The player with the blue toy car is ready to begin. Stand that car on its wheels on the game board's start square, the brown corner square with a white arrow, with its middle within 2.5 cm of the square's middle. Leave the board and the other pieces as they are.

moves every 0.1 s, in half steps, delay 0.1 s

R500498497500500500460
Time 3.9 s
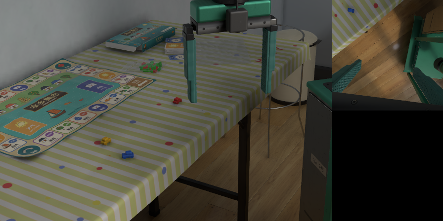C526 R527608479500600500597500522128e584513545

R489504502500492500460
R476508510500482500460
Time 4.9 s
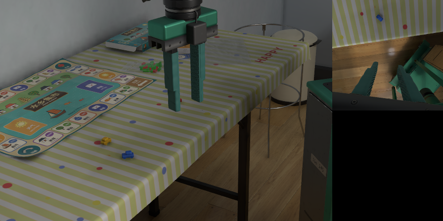C526 R506618491501600500573500568048e578518543

R446532526499462502500
R447532527500462503500
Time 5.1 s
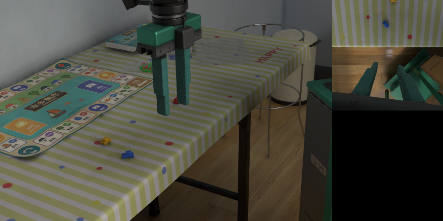C526 R500621494501600500562500579047e576521543

R447534527502462501500
R448538525500462500500
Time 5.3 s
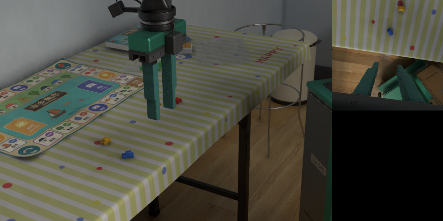C526 R494625497500600500549500587046e574523542

R451540525500462500500
R452540523499462502500
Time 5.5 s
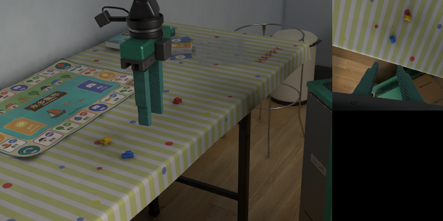C526 R487630501501600500532500595046e570529541

R456546521499464502500
R457550524502464501500
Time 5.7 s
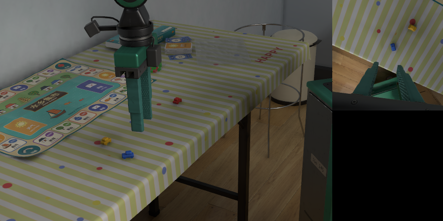C526 R483634503500600500522500598046e568531541

R467546516502466501500
R475542512500468500500
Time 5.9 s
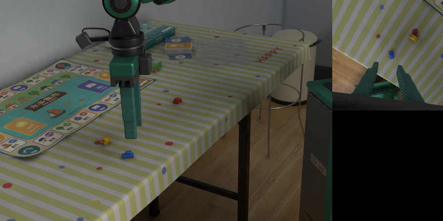C526 R479640505500600500508499600046e565535541

R482534509499472502500
R488526504499476502500
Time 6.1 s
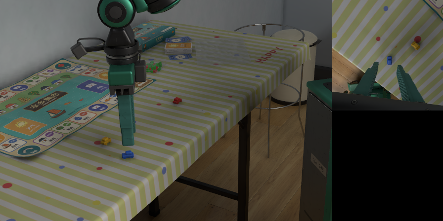C526 R477644507501600500496500600046e563538540

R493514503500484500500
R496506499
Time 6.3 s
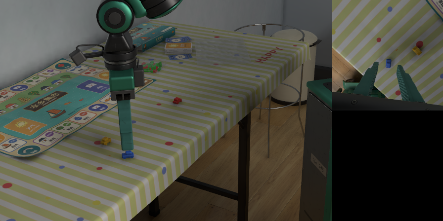C526 R476647507500600500488500599046e562540541

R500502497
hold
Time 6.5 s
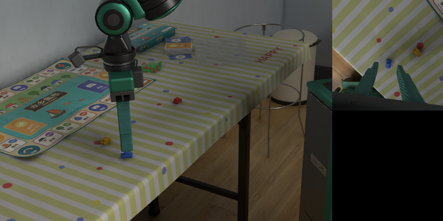C526 R475647507500600500487500599046e562540540

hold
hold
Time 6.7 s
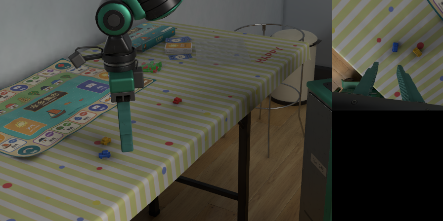C526 R475647507500600500487500599046e562540540

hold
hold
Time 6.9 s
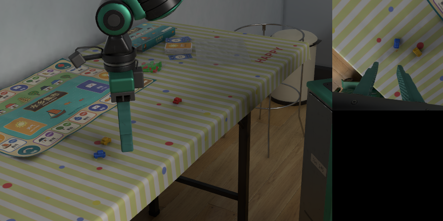C526 R475647507500600500487500599046e562540540

hold
R486498500
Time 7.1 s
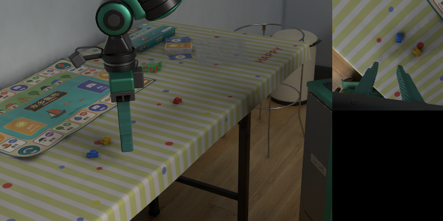C526 R475647507500600500487500599046e562540540

R472498502502498501500
R456500504
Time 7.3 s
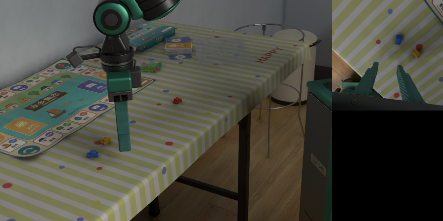C526 R473647508500600500487500599046e562541540

R445500506499498502500
R445510506499498502500
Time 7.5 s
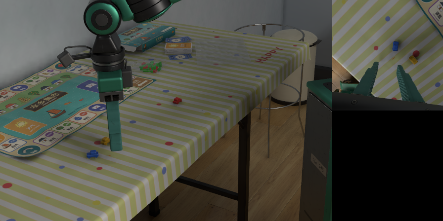C526 R466647508500600500486500599046e558549537

R451516505500498500500
R473524501500498500500
